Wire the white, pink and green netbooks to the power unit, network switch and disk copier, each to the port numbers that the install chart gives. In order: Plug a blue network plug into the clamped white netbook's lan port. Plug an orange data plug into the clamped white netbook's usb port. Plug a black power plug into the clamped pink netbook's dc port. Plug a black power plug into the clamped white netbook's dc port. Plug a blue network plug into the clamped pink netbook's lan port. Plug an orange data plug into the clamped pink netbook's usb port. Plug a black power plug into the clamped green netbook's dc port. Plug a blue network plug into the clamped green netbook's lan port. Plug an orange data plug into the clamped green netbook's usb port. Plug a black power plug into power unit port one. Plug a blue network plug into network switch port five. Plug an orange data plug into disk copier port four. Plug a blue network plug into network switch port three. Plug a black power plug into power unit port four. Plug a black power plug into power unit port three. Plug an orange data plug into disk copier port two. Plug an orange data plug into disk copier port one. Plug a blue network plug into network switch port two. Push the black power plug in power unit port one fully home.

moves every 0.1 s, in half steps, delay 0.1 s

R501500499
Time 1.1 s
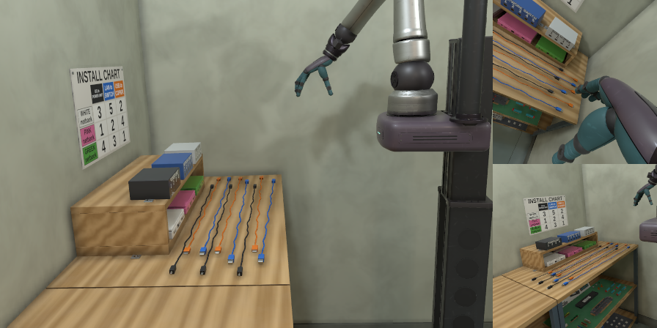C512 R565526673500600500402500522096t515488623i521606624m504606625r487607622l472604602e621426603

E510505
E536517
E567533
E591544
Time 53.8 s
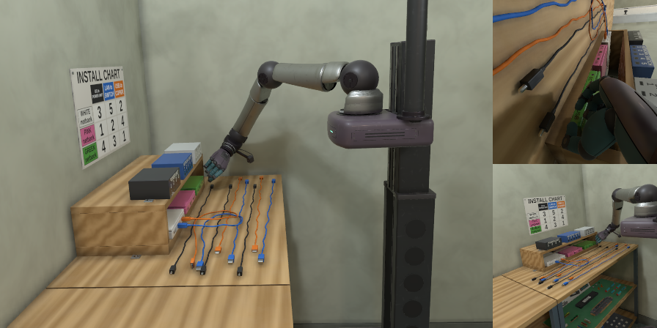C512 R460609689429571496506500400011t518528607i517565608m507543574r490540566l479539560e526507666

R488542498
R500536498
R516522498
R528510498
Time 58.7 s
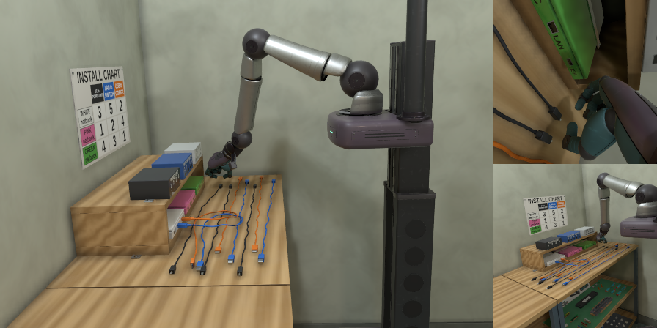C512 R473607694510582557402500517011t518528607i517566608m507543574r490540566l479539560e514481637

R524498496497498496500t498480515i498522517
R524498496497496496500t501485515
R522498497497496496500t500492509
R522498497497496496500
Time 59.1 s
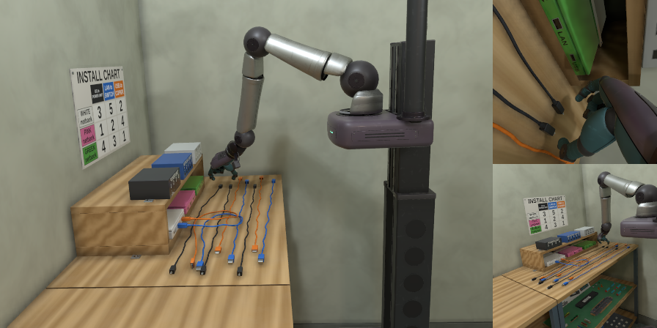C512 R477607694511582556401502516046t517505623i515590625m507543574r490540566l479539560e515480638

R522498497497498494500t499498501
R524498496497498494500
R524498496497498494500t499499500
R524498496497496496500
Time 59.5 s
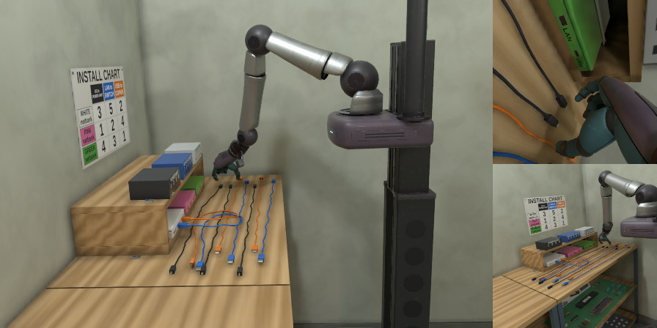C512 R481607693513583555401506514048t515503625i515590625m507543574r490540566l479539560e517478640

R524498496497496496500
R524498496495496497500
R524498496
R524498496497498496500
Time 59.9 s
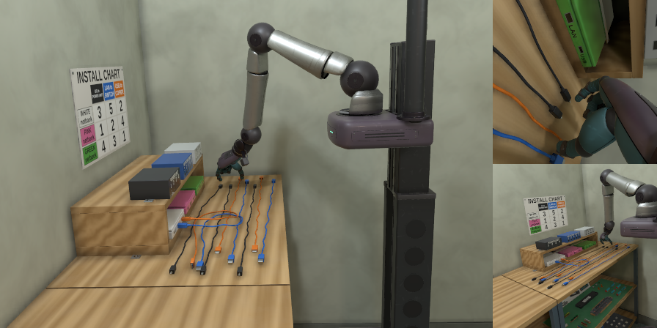C512 R484607692513583554401508512048t515504625i515590625m507543574r490540566l479539560e518476641

R522498497497498496500
R524498496497496494500
R524498496
R524496496497496496500
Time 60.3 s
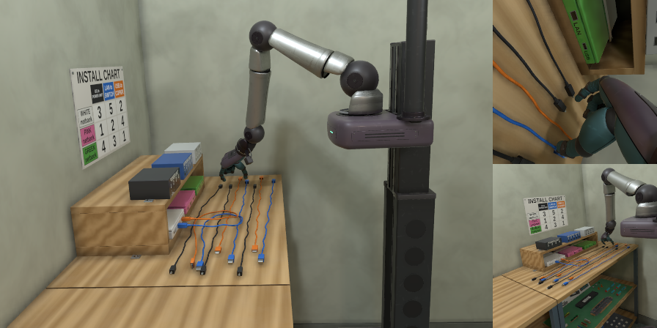C512 R488607692514584552401511510048t515504625i515590625m507543574r490540566l479539560e520475643

R521498495497496496500
R521498495497496494500
R523498494
R524498496497498496500
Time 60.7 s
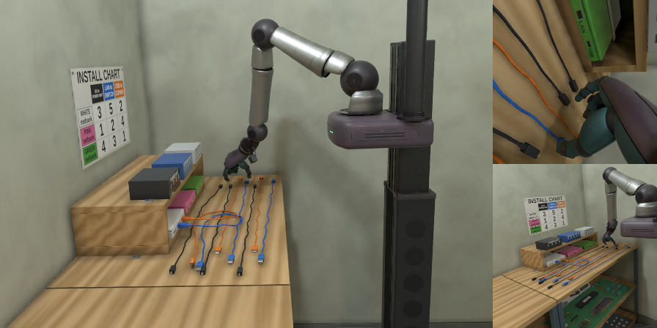C512 R491607691515584552401513508048t515504625i515590625m507543574r490540566l479539560e521473645

R524498496495498497500
R522498497495498497500
R522498497497496494500
R522500497
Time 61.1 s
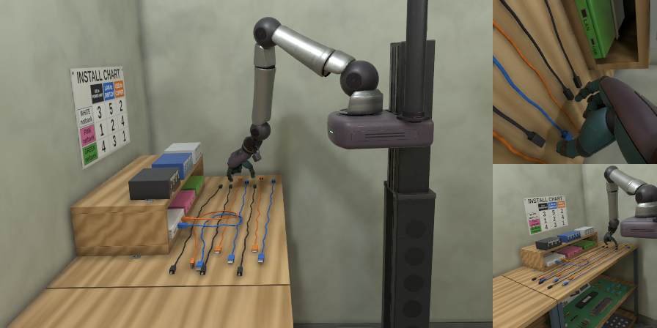C512 R495607691517585550401516506048t515504625i515590625m507543574r490540566l479539560e523472647

R516508498e508502515
R510516498498500498500e502512516
R506524499
R502526500
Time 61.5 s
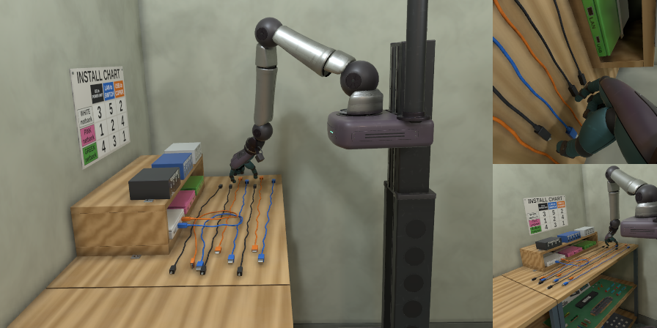C512 R497609690518585550402518505048t515504625i515590625m507543574r490540566l479539560e525472649

R494520499
R484514498
R476506500
R474500500
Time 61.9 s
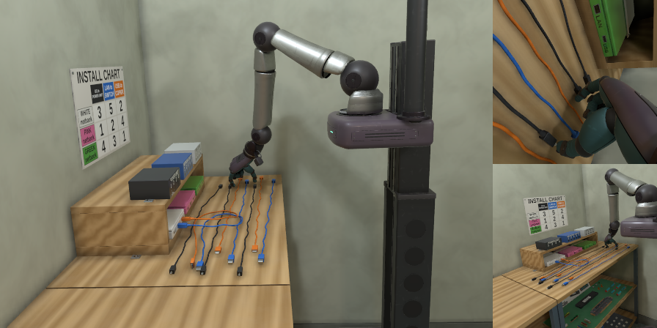C512 R496612690518585549402518505048t515504625i515590625m507543574r490540566l479539560e523475649

R480486501
R492472499i500501500
R500464500
R506464499
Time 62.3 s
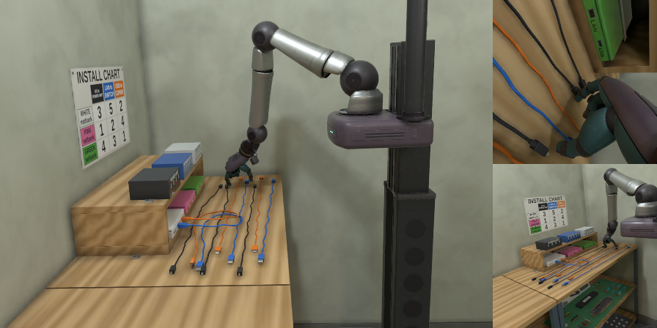C512 R492610690518585549402518505048t515504625i515590625m507543574r490540566l479539560e522475648

R506476499
hold
hold
hold
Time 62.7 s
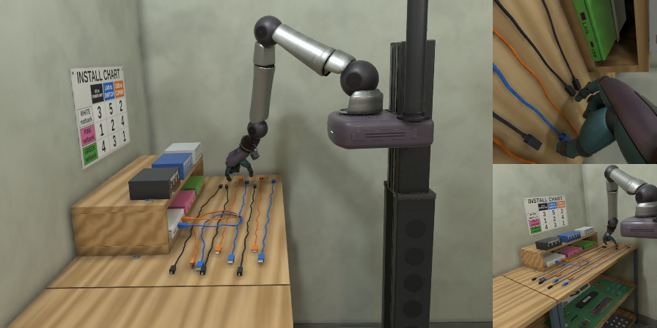C512 R493606690518585549402518505048t515504625i515590625m507543574r490540566l479539560e524471647

R488500502503502504500t501501498i500497496
R472502504505506507500t502507493i501488483
R447504508510510513500t501512484i501489483
R431504511513512516500t500510484i501491488
R423504510513514520500t500509489i501491497
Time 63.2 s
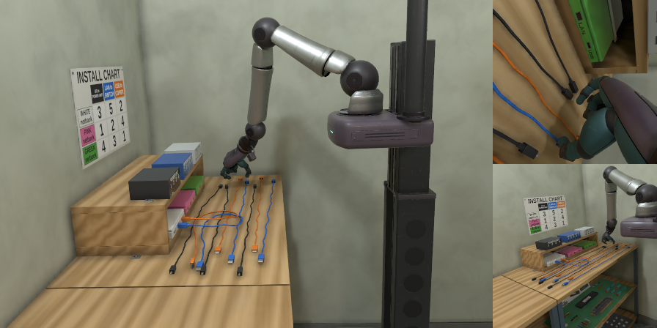C512 R489607691517585551401514508034t517512618i516578611m507543574r490540566l479539560e521473644

R427504511513514518500t500510496i501489500
R441502509511512517500t501509499i501495500
R457500507508508511500t501507500i500498500
R476500502t500504498i501493497m500500499r500500499l500500499
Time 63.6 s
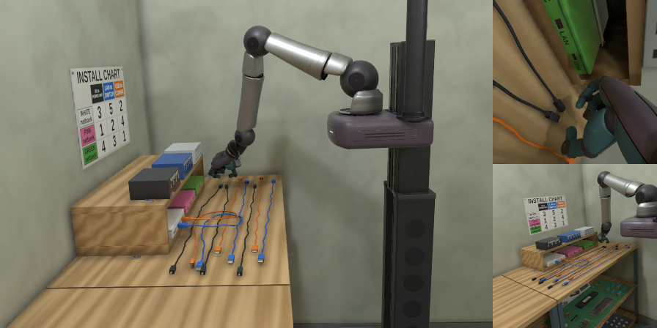C512 R476607693512582555401503516017t516524607i517568608m507543574r490540566l479539560e514480637

R490498502503502504500t500498500i500497500m500500501r500500501l500499500
R500500500t500501500
Rt501503499i501496499m500501500r499500500l501500500
Rt502515494i503486493m500500497r500500497l500501498
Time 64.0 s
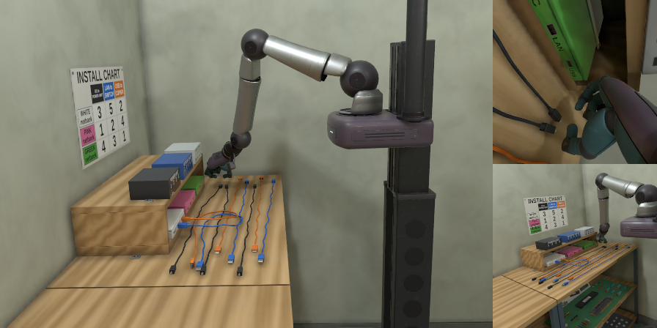C512 R473607694511582557402500519013t517526606i518565608m507543574r490540566l479539560e513481635

Rt500501500i500501500m499500500r500500499l500501500
Rr500500501l500500501
Rm500500502
hold
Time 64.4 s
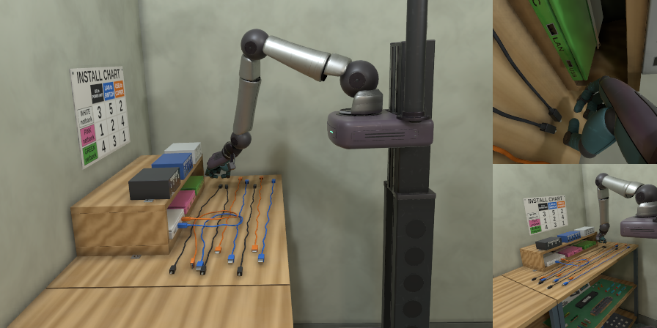C512 R473607694511582557402500519006t518531605i518562606m506543573r490540565l479539559e513482634

hold
R508498497498500498500t500494500i499506500
R513498492497500494500t498484505i497517506
R519496489495500495500t498481513i497523517
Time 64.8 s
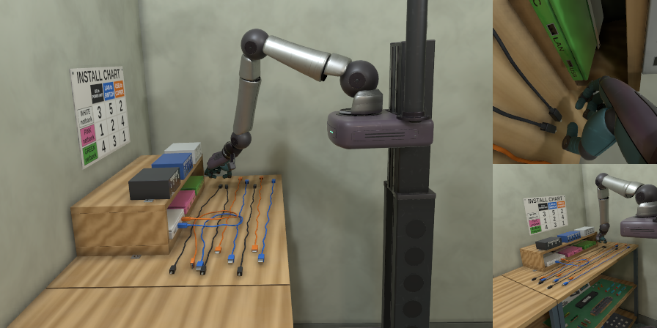C512 R473607693511582556402501519015t517526606i517568608m506543574r490540566l479539560e513481635

R520498487495500493500t498481517i499516516
R520498487495500493500t501489512
R520498487495500493500t501494505i501502502
R520496487495502495500t500499501
